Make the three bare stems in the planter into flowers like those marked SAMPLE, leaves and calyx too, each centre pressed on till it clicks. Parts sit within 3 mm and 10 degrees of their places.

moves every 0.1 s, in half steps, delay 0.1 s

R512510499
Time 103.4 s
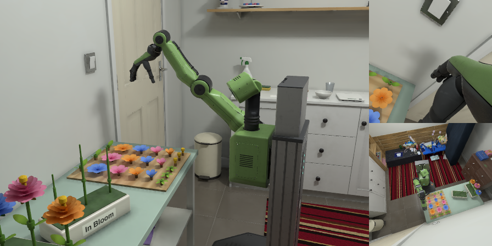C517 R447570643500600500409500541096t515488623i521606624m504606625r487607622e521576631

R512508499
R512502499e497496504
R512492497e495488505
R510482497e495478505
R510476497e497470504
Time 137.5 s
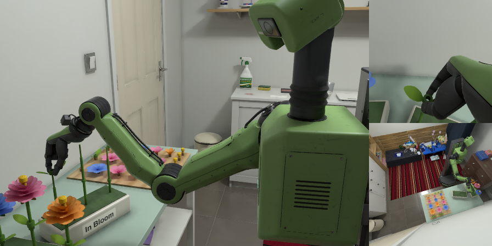C517 R404602465476593474421497561005t516532624i516558625m506544567r490542559e493608453

R504504500
R504510500
R504518500
R504526500
R504528500
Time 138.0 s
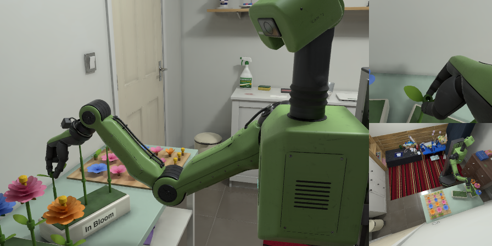C517 R404605464476593474421497561005t515531624i516558625m506544567r490542559e493609453

R504526500
R502520500
R502514500
hold
R504500500
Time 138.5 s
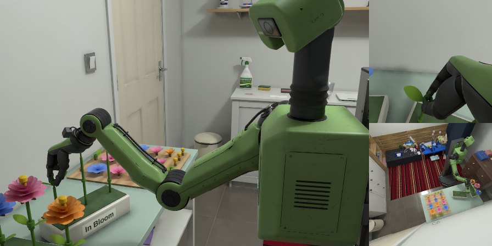C517 R404611464476593474421497561005t515531624i516558625m506544567r490542559e496612453

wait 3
R504500500
R504502500
R504504500498502498500
R502506500
R502510500
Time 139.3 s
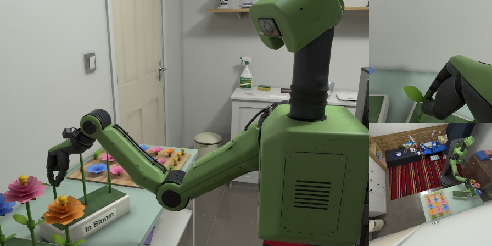C517 R404611464476593473421498562005t515531624i516558625m506544567r490542559e496612453

R504518500
R504528500
R504536500
R504546500
R504552500
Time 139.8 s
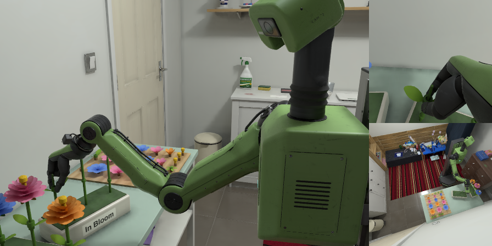C517 R404617464476593473421498562005t515531624i516558625m506544567r490542559e498616452

R504556500
R504554500
R504544500
R504530500t500504499i501496499
R502516500t500501500i500499500
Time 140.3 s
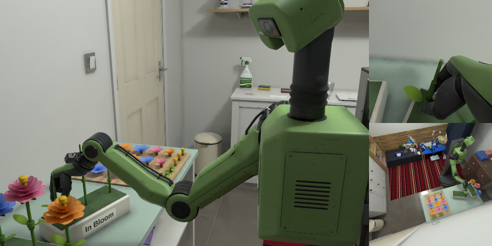C517 R404630464477593473421498562005t515531624i516558625m506544567r490542559e503621451

Rt500499500i500501500
R504500501t500498500i500502500
Rt500497500i499503500
Rt500496500i499504500
Ri499507500m500499503r500499503
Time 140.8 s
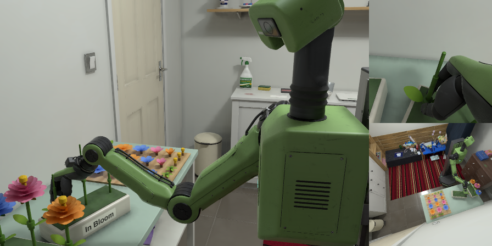C517 R404631464476593473421498562008t515529624i516560626m506544567r490542559e503621451

Rt500499500m500499505r500499505
Rm500500505r500499505
Rm500499503r500499504
Rm500500502
R504490500m500500502
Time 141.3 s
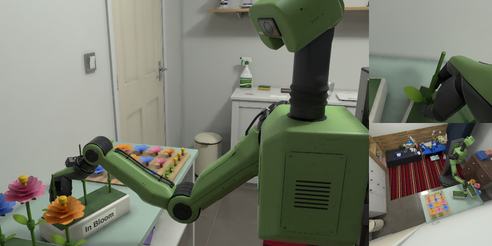C517 R404631464476593473421498562013t515527624i515567626m506543572r490540565e503621451

R504480500
R502470500
R502464500
R502452500
R504442500
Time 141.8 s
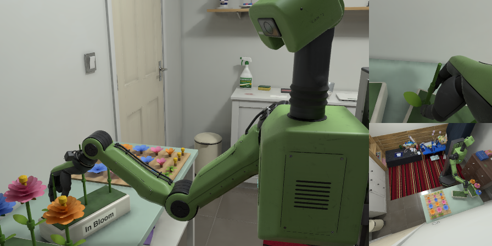C517 R404625464476593473421498562014t515527624i515567626m507543574r490540566e500618452

R504430500
R504422500
R504416500
R504416500
R504416500
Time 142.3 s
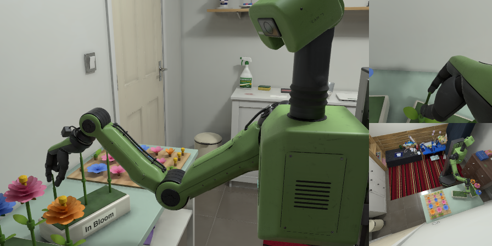C517 R404606464476593473421498562014t515527624i515567626m507543574r490540566e493608453

R502418500
R502424500
R504434500
R504450500
R504464500
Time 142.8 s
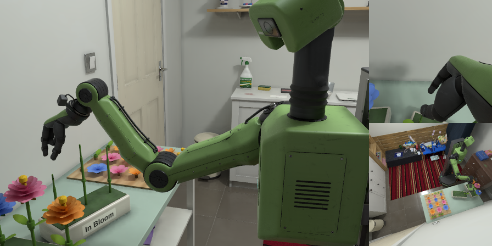C517 R404588464476593473421498562014t515527624i515567626m507543574r490540566e487598454

R504482500
hold
hold
R504502501
B500500497
B500500490
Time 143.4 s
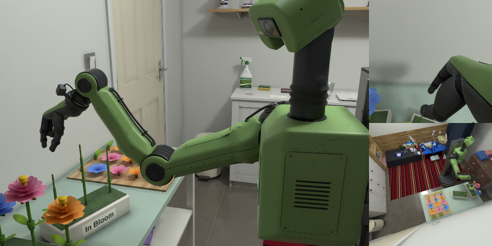C517 R404583464476593473421498562014t515527624i515567626m507543574r490540566e486594454

B500500481
B500500473
R506500503 B500500465
B500500458
B500500451
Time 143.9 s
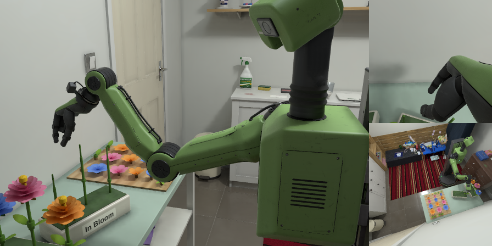C517 R411583479474593475427498569014t515527624i515567626m507543574r490540566e493594463

B500500445
B500500438
B500500432
R506500501 B500500428
B500500423
